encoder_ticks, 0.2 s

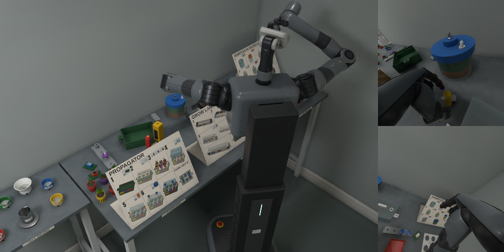R joints 65 78 -28 119 84 -88 40, 551 -210 519, 1 0 -100, 97 26 1, 70, tips 17 -13 122, 29 104 124, 6 44 75, -13 40 66. L joints 63 52 -92 89 -133 80 -17, 531 249 31, 31 -7 -95, 2 -100 9, 27, tips 17 -16 124, 26 -76 125, 6 -44 75, -13 -40 66. Torso joints 804. Base. Camera -1166 468 1366, 77 -9 -64, -13 -99 -1
2789,2938,1725,3401,3008,1050,2506,70,17,-13,122,29,104,124,6,44,75,-13,40,66,2766,2644,1002,3060,536,2958,1852,27,17,-16,124,26,-76,125,6,-44,75,-13,-40,66,804,0,0,2048

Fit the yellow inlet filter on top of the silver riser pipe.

2788,2938,1725,3402,3009,1050,2506,70,17,-13,121,29,106,124,6,44,75,-13,40,66,2765,2628,1000,3036,529,2952,1846,28,16,-16,124,26,-76,125,6,-44,74,-13,-40,66,804,0,0,2048
